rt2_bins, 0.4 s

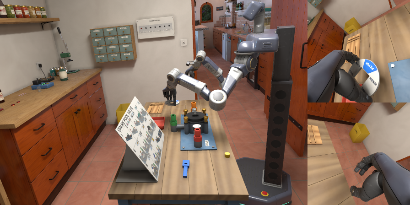R 515 -70 170, 0 0 -100, 86 -51 0, 35, tips 15 22 124, 24 72 126, 6 72 125, -9 40 66, -22 39 60. L 531 285 130, 1 1 -100, -67 75 0, 93, tips 15 7 124, 24 -101 125, 6 -101 126, -10 -42 56, -22 -41 51. Base. Camera -44 1603 659, 45 -83 -34, -89 -44 -10

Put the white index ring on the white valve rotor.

0 128 128 128 128 128 128 163 128 128 128 128 128 128 128 128 128 128 128 128 128 128 128 57 167 150 129 128 53 46 128 128 128 128 128 128 128 128 128 128 128 128 128 128 128 128 128 128
